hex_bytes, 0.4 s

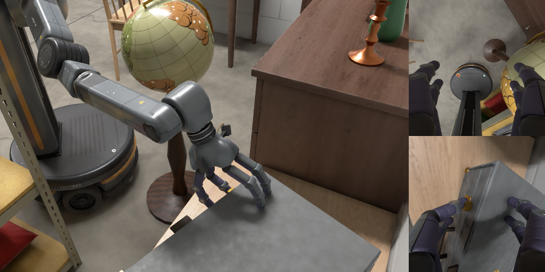R 66 679 567, 41 89 -20, 80 -46 -38, 81, tips 23 -27 177, 22 73 175, -22 72 174, -22 -65 176. L -140 528 1456, 0 100 0, 27 0 -96, 151, tips 22 88 176, 22 -88 176, -22 -88 176, -22 88 176. Camera 808, -1 65 76, 100 1 0

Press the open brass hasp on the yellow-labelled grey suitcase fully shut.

83B7F97248CB81280A6BA8016EA84F8009347E98009337EA8007CF8017FF801800800800800000800800800800800800800800800800800800
